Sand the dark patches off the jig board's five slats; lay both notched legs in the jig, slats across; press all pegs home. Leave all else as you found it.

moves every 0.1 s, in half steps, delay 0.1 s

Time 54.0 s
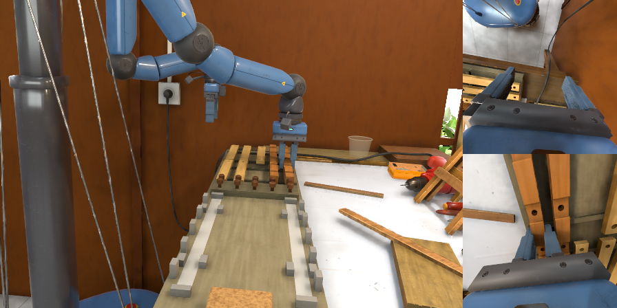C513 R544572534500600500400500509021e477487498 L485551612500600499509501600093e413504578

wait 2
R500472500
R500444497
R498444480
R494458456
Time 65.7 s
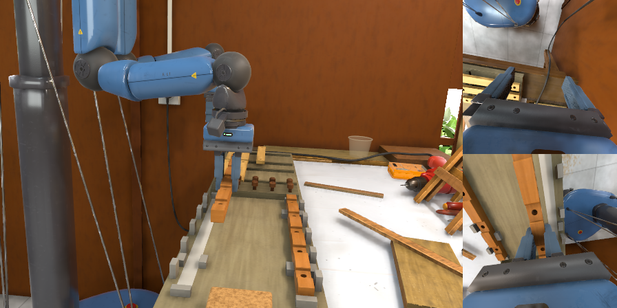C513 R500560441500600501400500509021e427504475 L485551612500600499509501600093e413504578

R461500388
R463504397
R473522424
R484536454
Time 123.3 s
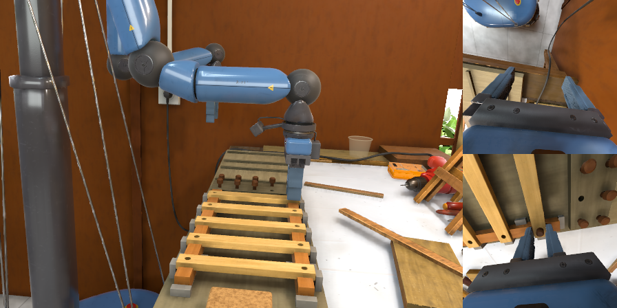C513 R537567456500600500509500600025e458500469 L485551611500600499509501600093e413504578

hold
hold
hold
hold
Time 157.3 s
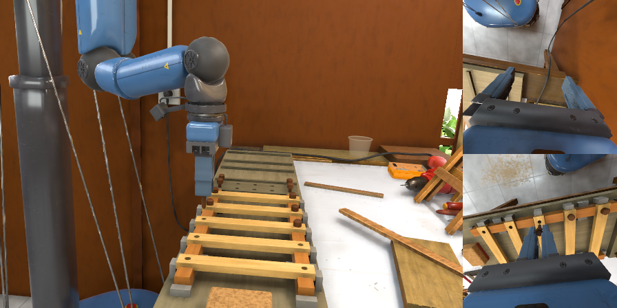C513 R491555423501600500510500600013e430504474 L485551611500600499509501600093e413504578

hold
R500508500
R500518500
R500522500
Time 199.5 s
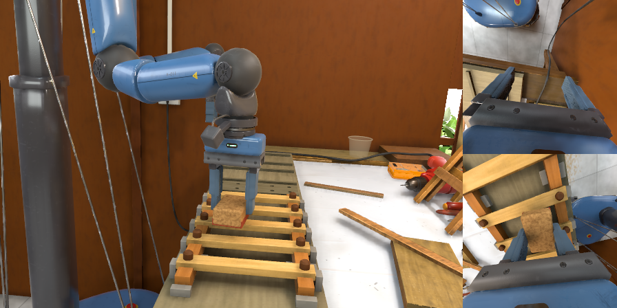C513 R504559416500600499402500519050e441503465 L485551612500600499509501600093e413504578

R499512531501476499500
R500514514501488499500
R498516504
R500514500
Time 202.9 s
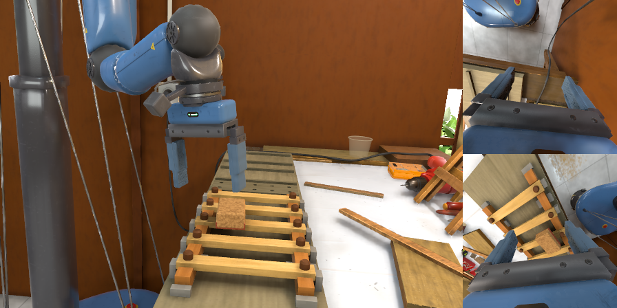C513 R494545401512599499411511544094e439503463 L485551611500600499509501600093e413504578

done
